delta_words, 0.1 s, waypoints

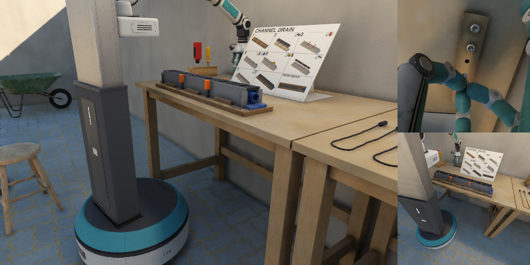R 264 177 1670, 0 100 0, 96 0 -28, 5, tips 0 -10 133, 90 -29 144, 7 9 133, -7 8 133, -90 -29 145. Base. Camera 1100, 0 34 94, 100 1 0

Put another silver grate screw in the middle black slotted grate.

R left 17 up 40 near 26 tipaway 0 close 4t500506496i500500500m496495496r503496496l499500499 B500500500
